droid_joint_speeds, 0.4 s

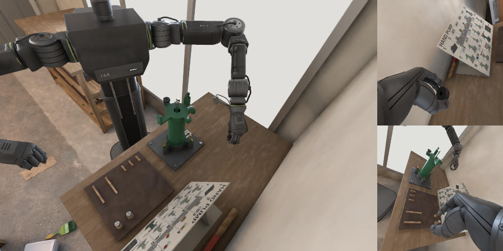R joints 88 85 -83 109 121 -72 -55, 417 -326 329, 0 0 -100, 26 97 0, 13, tips 13 21 105, 13 58 105, 5 36 62, -9 34 56, -18 32 50. L joints 106 68 -119 104 78 -40 24, 547 313 252, 0 1 -100, -95 31 0, 23, tips 12 -22 104, 20 -57 105, 5 -57 105, -8 -35 47, -19 -35 43. Torso joints 799. Base. Camera 832 -77 839, -54 34 -77, 46 89 7

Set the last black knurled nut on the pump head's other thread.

[0.00, 0.00, 0.00, 0.00, 0.00, 0.00, 0.00, 0.84, 0.000, 0.000, 0.000, 0.000, 0.000, 0.000, 0.000, 0.000, 0.000, 0.000, 0.000, 0.000, 0.000, 0.000, 0.000, 0.20, 0.22, 0.23, 0.49, 0.44, -0.33, -0.57, 0.91, 0.000, 0.000, 0.000, 0.000, 0.000, 0.000, 0.000, 0.000, 0.000, 0.000, 0.000, 0.000, 0.000, 0.000, 0.000, 0.000, 0.000, 0.000, 0.000]
